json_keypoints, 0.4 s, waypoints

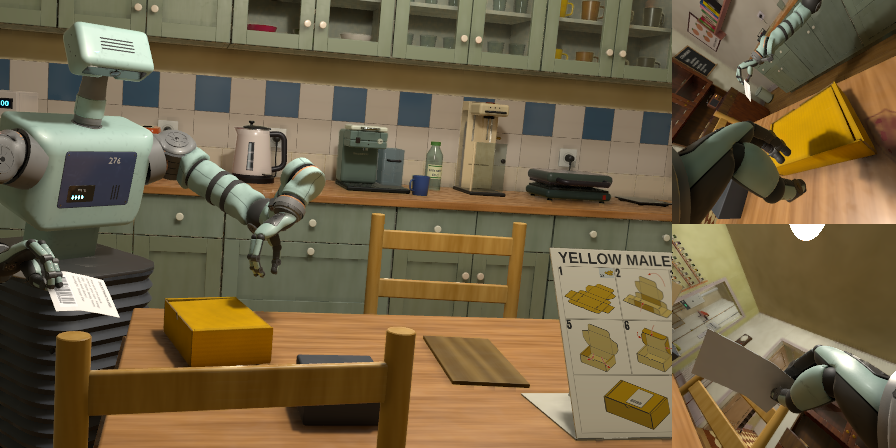R 635 -434 176, 87 3 -49, 49 2 87, 0, tips 13 36 103, 17 45 105, 4 45 104. L 608 53 140, 9 -2 -100, -3 100 -3, 33, tips 12 -16 104, 18 -62 105, 3 -62 105. Base. Camera 1655 -1095 460, -60 78 -14, 78 62 8
{"right": {"points": [530.9, -438.0, 234.7, 630.5, -434.4, 167.0, 640.3, -434.1, 184.5], "thumb": [13.2, 36.2, 103.0], "index": [17.4, 44.5, 104.7], "middle": [4.2, 44.9, 104.0]}, "left": {"points": [596.4, 56.1, 259.1, 606.9, 80.0, 139.0, 608.6, 27.0, 140.3], "thumb": [12.5, -16.4, 104.4], "index": [17.5, -62.4, 105.0], "middle": [3.4, -61.7, 105.3]}, "base": [0.0, 0.0, 0.000]}

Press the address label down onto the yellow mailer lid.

{"right": {"points": [524.9, -397.2, 234.1, 624.4, -398.2, 166.2, 634.2, -398.2, 183.6], "thumb": [14.1, 44.1, 100.1], "index": [17.1, 36.8, 101.6], "middle": [4.2, 40.5, 101.7]}, "left": {"points": [596.3, 56.1, 259.0, 606.7, 80.0, 138.9, 608.4, 26.9, 140.2], "thumb": [12.2, -16.7, 104.4], "index": [17.5, -62.5, 105.0], "middle": [3.3, -61.5, 105.3]}}
